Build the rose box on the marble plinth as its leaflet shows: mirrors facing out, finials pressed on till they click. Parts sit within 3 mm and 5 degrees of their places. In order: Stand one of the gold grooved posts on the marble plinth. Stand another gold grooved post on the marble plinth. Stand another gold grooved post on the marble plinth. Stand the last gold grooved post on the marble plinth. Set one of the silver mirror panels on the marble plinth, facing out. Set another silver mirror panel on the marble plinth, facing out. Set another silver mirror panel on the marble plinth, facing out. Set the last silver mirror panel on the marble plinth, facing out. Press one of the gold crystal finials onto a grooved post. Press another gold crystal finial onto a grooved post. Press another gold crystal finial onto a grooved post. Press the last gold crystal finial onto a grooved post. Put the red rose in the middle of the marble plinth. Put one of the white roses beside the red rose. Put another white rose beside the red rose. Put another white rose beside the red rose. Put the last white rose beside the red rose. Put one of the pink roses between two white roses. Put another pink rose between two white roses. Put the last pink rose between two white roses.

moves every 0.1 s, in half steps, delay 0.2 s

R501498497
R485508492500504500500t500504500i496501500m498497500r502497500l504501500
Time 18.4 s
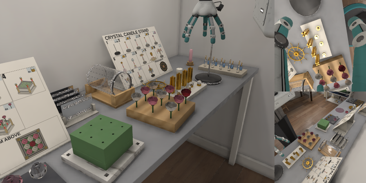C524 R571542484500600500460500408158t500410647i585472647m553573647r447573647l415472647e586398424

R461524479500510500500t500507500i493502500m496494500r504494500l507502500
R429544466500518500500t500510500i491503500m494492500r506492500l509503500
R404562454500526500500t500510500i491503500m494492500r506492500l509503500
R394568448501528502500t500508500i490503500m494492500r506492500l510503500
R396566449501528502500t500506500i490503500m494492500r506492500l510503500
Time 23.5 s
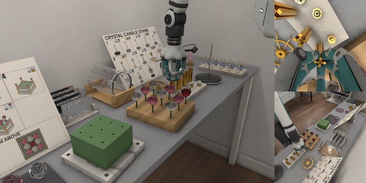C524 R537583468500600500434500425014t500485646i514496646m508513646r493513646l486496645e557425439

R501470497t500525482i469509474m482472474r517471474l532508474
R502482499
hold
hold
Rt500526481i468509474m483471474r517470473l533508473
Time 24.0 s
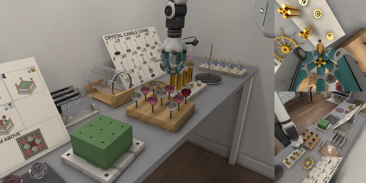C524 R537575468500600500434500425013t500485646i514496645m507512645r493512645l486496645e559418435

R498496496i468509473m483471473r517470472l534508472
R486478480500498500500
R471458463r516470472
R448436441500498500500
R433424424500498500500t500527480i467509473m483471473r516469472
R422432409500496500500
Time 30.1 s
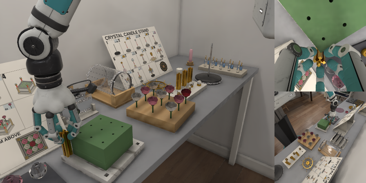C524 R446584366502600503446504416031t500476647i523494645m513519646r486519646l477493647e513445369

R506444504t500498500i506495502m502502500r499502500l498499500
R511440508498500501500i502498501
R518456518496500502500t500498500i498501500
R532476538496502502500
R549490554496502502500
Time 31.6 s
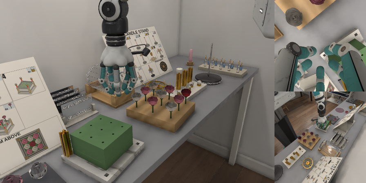C524 R485569410500600500441500419035t500474646i525492647m515521646r485521646l475492647e530417394

R589490599500504500500
R590490601500504500500
R590492601502504499500
R589492599501504497500
R589490599
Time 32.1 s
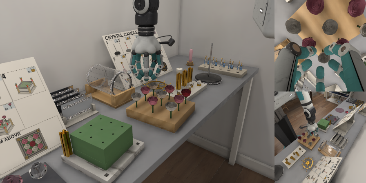C524 R509567437499600499438499421035t500474646i525492647m515521646r485521646l475492647e542412411

R587490600502504499500
R587492600502504499500
R586492598502504499500
R578492586
R565496573502502499500
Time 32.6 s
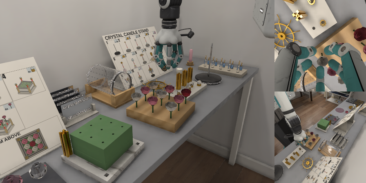C524 R533565463500600499436499423035t500474646i525492647m515521646r485521646l475492647e558411426

R548512552
R531526536502502499500
R517528516
R504520504
R501508497
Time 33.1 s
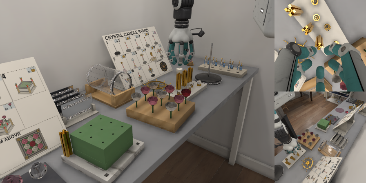C524 R546568479499600500434499425035t500474646i525492647m515521646r485521646l475492647e567414436

hold
R501498497
hold
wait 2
R501500497
R500500496
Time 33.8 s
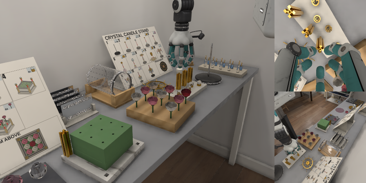C524 R546570479500600500434500425035t500474646i525492647m515521646r485521646l475492647e567417438

hold
hold
hold
R502526499
R502552499
R502552499
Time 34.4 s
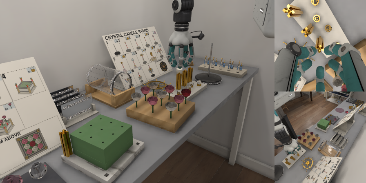C524 R546571479500600500434500425035t500474646i525492647m515521646r485521646l475492647e567417438

R502536499
R502524499
R503516496
R501508497
hold
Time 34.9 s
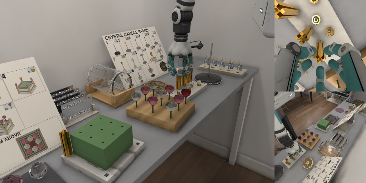C524 R546581479500600500434500425035t500474646i525492647m515521646r485521646l475492647e564425443

hold
Rt500501500i497501499m499499500r501499500l502501499
Rt500505500i494502499m497497500r503496500l505502499
Rt500508500i491503500m495494500r505494500l508503500
Rt500510500i490504500m494492500r506492500l510503500
Rt500503498i496501498m498496498r502496498l503501498
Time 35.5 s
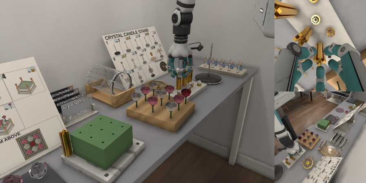C524 R546583479500600500434500425033t500476646i523492646m515520646r486519646l477493646e564426444

Rt500512494i484505490m490486491r510485491l516505491
Rt500520488i474509481m484478482r517477481l525508482
Rt500524484i469510476m482474477r519474476l530510477
R502494499m484476479r517475477l528508478
R501478497t500518489i477507484m489481486r512480484l522505485
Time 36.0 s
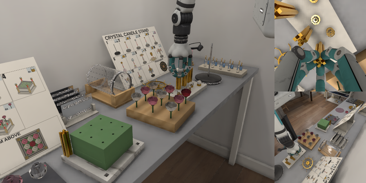C524 R546583479500600500434500425014t500484645i514495645m508512644r492512645l486496644e564426444

R501462497t500518489
R501460497r512479484
R502468499i476506484
R502482499
hold
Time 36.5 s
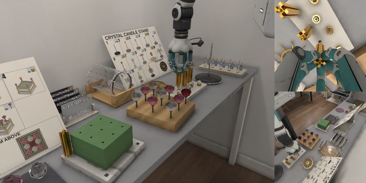C524 R546577479500600500434500425013t500484645i514496645m507512644r493512645l486496644e565421441

hold
R490484476
R478466451t500519488m490480486r511479484l523504485
R463446425500498500500
R451436406
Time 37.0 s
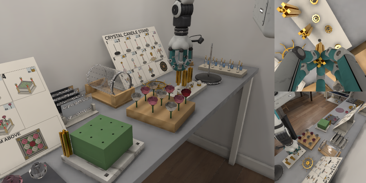C524 R545574477500600500434500425013t500484645i514496645m507512644r493512644l486496644e565419439

R445436393500496500500t500521486i474507481m489479484r512478482l524505483
R445442389t500523484i471508478m487476481r514475479l528506480
R443454385497496499500t500526481i468509474m485474477r516472475l531507476
R440468383497496499500t500527480i467509472m485473476r516471474l532507474
R438482379498496501500
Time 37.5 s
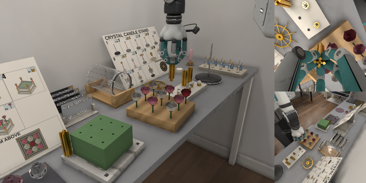C524 R532559452500600501436501423013t500484645i514495645m507512644r493512644l486496644e560404419

R439490376498496501500
R439496376498496501500
R439500376
R437502377498496501500
R438504379
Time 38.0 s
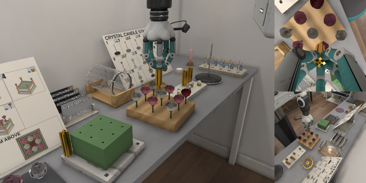C524 R515554420501600501439501421012t500484645i514495645m507511644r493511644l487496644e552399399

R438504379496496502500m486473477r515472475l532506474
R438504379496496502500
R437502377498496501500
R437504377498496501500
R438506379
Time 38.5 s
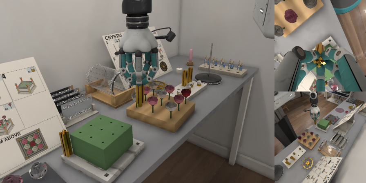C524 R498555387500600501442501419012t500484645i514495645m507511644r493511644l487496644e543401381

R441512384498496501500
R448516399m487473477r514472475
R457520417
R471518441496498502500
R482514464t500526481i469508475m489476481r512474479l530505477
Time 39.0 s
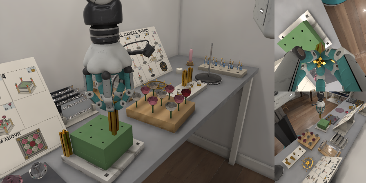C524 R481558355500600501445501417012t500484645i514495645m507511644r493511644l487496644e535409364

R492506484t500523484i472507479m491478485r510477483l527504481
Rt500521486i475506483m494481488r507480487l523503485
R503498501
Rt500523484
hold
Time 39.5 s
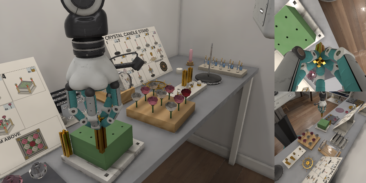C524 R476561346500600500445500416013t500484645i514495645m508511644r492511644l486495644e532414359

hold
R504498503
R504498504
Rm495481488l524503484
hold
hold
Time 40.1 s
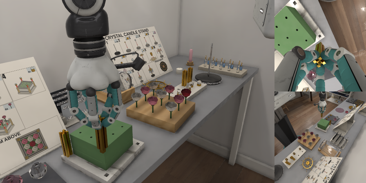C524 R477561346500600500445500416013t500484645i514495645m508511644r492511645l486495644e532413360

R500510500504500498500
R500526500505500497500
R503550501t500524483i475506482m495482489r506480487
R503564501
R503564501t500525482i473506480m494480487r507478485l526503482
R503554501t500527480i470507477m492477484r509475482l529504479
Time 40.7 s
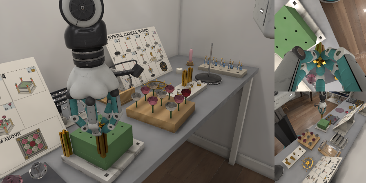C524 R476567346501600502445503416013t500484645i514495645m508511644r492511645l486495644e528418358

R504540500t500528478i467508473m490475481r512473479l532505475
R503524501t500527480i468508474m491476482r511474480l531505476
R503510501t500522485i475505482m496482489r505480487l524503484
hold
hold
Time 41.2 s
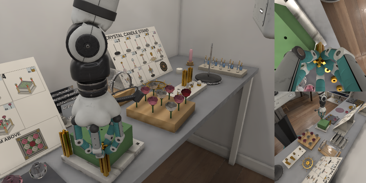C524 R476581346501600502445503416013t500484645i514495645m508511644r492511644l487495644e522428356

Rt500524483m496482490
R503500501t500519488i480504488m497486493r505485491l519502489
R503506501t500507497i493501497m499495498r501494498l507501497
R503512501t500499500i500499500m500500499r500499500l500499500
R501508502r500500499
R501502502500500500500t500500499i500500499m501500499r500500499l500500499
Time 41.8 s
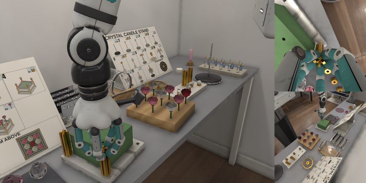C524 R477583346501600502445502416015t500483646i515495646m508512645r492512645l486495645e522429356

Rt500500499i500500499m501501500r499501499l500500499
R503498501t500498499i502500499m502502500r498502500l498499499
Rt500494500i506498500m505505501r495506501l494498501
Rt500493500i508498500m505506501r494506501l492497501
Rt500496501i506499501m504505502r496505501l491497502
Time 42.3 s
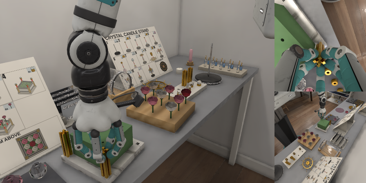C524 R476584346501600502445503416020t500480645i517494645m510514644r490514645l483494644e521430356

Rl492497502
Ri501500501r499501501l493497503
hold
R504494503l495496502
R504470503l496496502
R504444504t500499500i501500500m501501500r500501500l496495501
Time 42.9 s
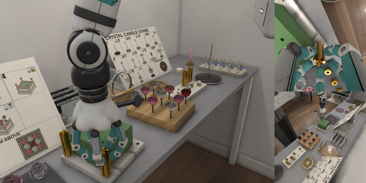C524 R476583346501600502445503416034t500475646i524492646m514520646r485520646l475494646e521430356

R512442519l500498500
R522456536498500501500l503501499
R536474565496502502500l504502499
R549488590
R559494607498504501500
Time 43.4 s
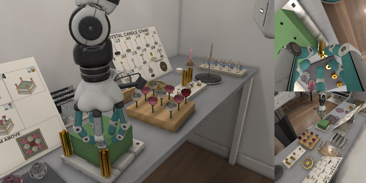C524 R479573350501600502445502416035t500474646i525492646m515521646r485521647l472490647e526421360

R566492615
R567492618500504500500
R567492617
R567492617502504499500
R567492618
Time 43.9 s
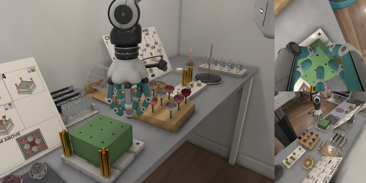C524 R494571378500600499443499418036t500474646i525492646m515521646r485521647l475491647e531413377

R566492619502504499500
R566492619
R566490619502504499500
R566490619
R567492618502502499500
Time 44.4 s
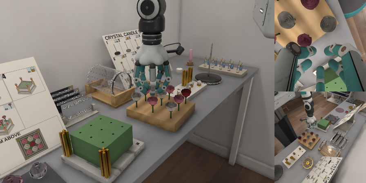C524 R512569410500600499440500420036t500474646i525492646m515521646r485521647l475491647e539409399

R566492619502504499500
R566492619
R566492619502504499500
R566492619
R566492619502504499500
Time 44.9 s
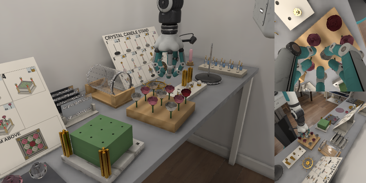C524 R529567442500600499438500422036t500474646i525492646m515521646r485521647l475491647e553408419

R566492619
R563492618502502499500
R557492606502504499500
R549496590
R536512565
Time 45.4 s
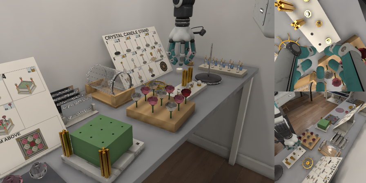C524 R547565474500600499436499423036t500474646i525492646m515521646r485521647l475491647e568411433

R524526539
R512528519
R504520504
R501508497
hold
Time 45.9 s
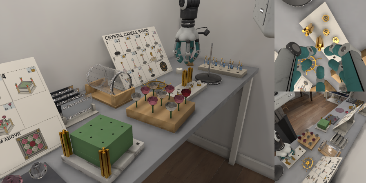C524 R555569489500600500435500424036t500474646i525492646m515521646r485521647l475491647e573418442

R501498497
hold
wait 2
R500498496
hold
hold
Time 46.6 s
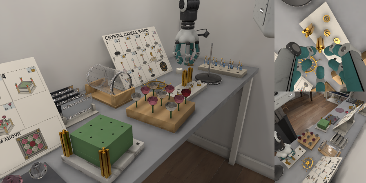C524 R555570489500600500435500424036t500474646i525492646m515521646r485521647l475491647e573419442

hold
R503526496500502500500
R503552496
R503554496
R502538499
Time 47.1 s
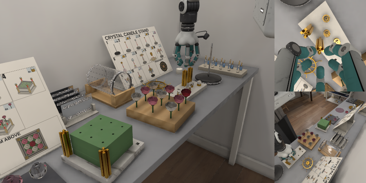C524 R555574489500600500434500425036t500474646i525492646m515521646r485521647l475491647e572420443

R501524497
R501516497
hold
hold
R502498499t500501500i499500500m499499500r501498500l501501500
